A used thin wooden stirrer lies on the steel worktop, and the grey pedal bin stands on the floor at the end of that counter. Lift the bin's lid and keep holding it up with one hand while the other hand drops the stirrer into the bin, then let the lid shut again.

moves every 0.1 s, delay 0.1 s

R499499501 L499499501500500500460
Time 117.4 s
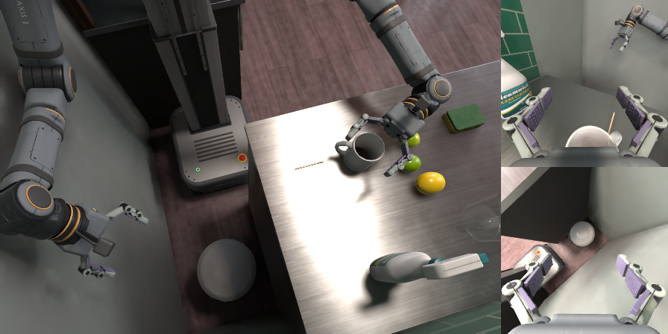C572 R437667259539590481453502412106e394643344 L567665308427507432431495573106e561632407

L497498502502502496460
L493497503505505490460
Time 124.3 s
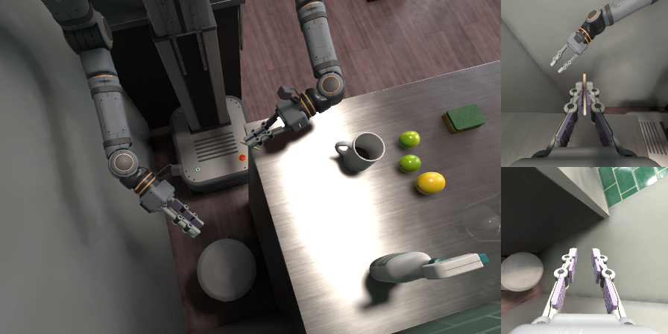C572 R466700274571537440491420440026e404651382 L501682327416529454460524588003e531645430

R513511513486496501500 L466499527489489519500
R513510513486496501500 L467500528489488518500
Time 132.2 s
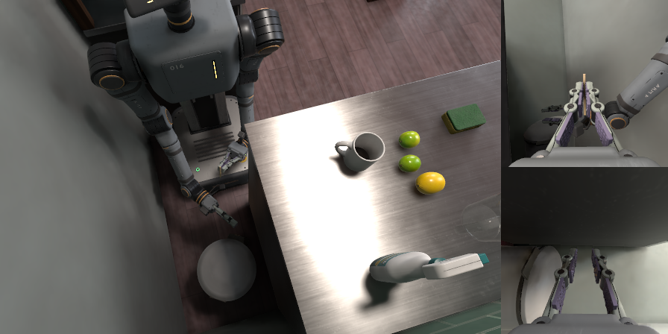C572 R484814292578500437500400500026e418751374 L474792343454452425413505550003e496748424

hold
R500500500 L500501500
R500504500e500505500 L500505500e500505499
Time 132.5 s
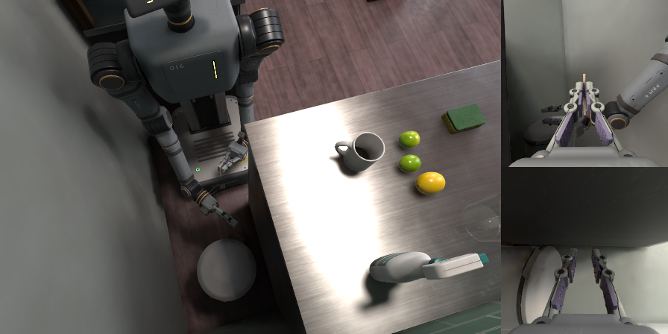C572 R484814292578500437500400500026e418751374 L474792343454452425413505550003e496748424

R500512500e500513500 L500512500e500513500
R500520500e500521500 L500520500e500521500
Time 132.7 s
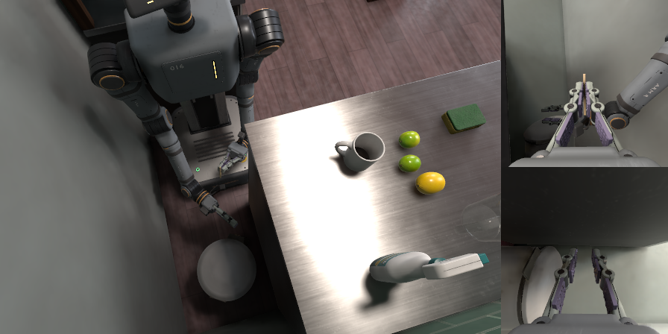C572 R484815292578500437500400500026e418751374 L474793343454452425413505550003e497748423

R500527500e501524495 L500527501e501526497
R500530500e502525491 L500531501e503528493
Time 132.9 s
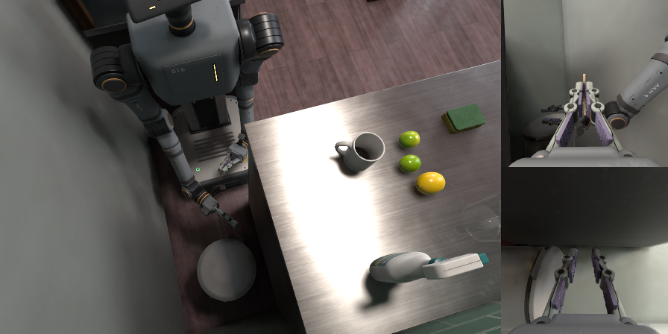C572 R484819292578500437500400500026e418754373 L474798343454452425413505550003e497752423

R500529501e501525494 L500529501e502527495
R500527501e501525497 L500526500e501526498
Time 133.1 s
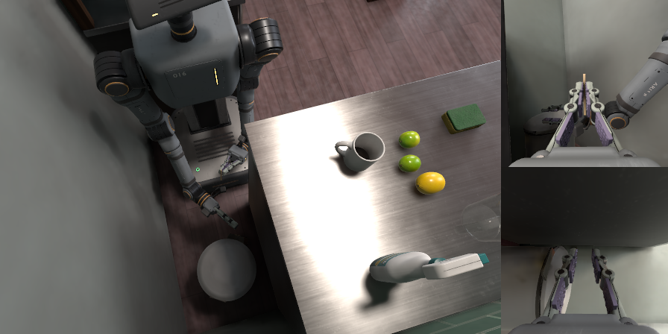C572 R484825291578500437500400500026e418759372 L474803343454452425413505550003e497757422

R500524501e500525501 L499523500e499525501
R500523500e500525500 L499524501e500525501
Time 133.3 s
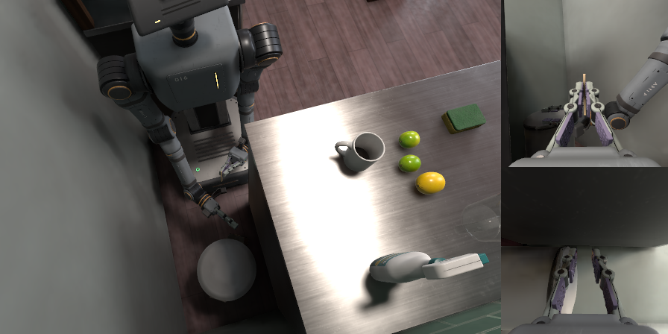C572 R484830292578500437500400500026e418763371 L474808343454452425413505550003e497762422

R500523500e500525501 L499524501e500524501
R500523500e500525501 L500524501e500524501
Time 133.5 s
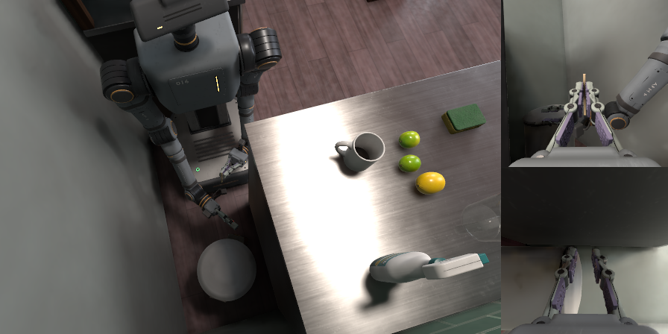C572 R484834292578500437500400500026e418768371 L474813343454452425413505550003e497766422

R500523500e500525502 L500523500e500524501
R500520501e499525507 L500519500e498523506
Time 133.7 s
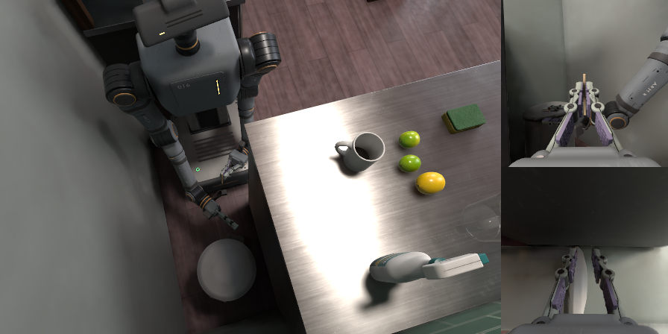C572 R484839291578500437500400500026e418773371 L474817343454452425413505550003e497771422

R500513501e499520510 L500513501e497517507
L500505501
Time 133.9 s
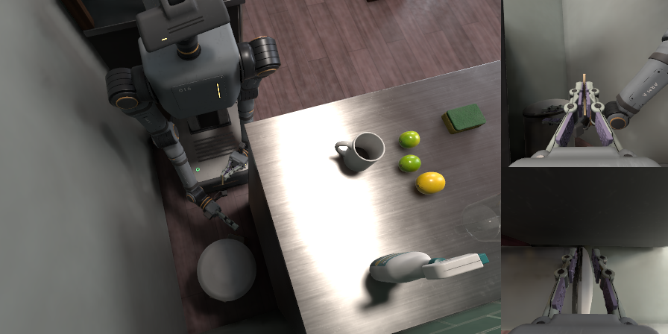C572 R484842292578500437500400500026e418777372 L474821343454452425413505550003e497775422

hold
hold
